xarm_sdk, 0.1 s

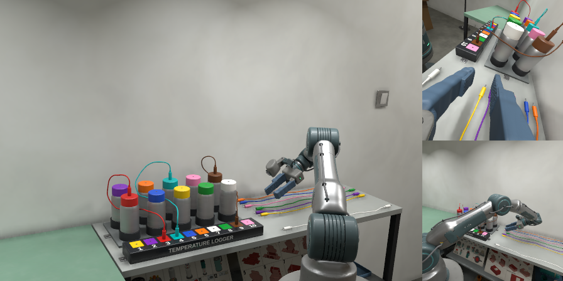R 534 -338 103, 17 85 -50, 99 -16 6, 36. Base. Camera -544 979 691, 72 -66 -22, -67 -74 3
arm.set_servo_cartesian([534.1, -337.6, 103.0, 172.7, -59.8, 87.3])
arm.set_gripper_position(341)
base.move(0.0, 0.0, 0.0)

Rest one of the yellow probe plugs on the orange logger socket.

arm.set_servo_cartesian([536.6, -341.9, 60.3, 172.5, -66.7, 80.0])
arm.set_gripper_position(347)
base.move(-0.1, 0.1, 0.0)
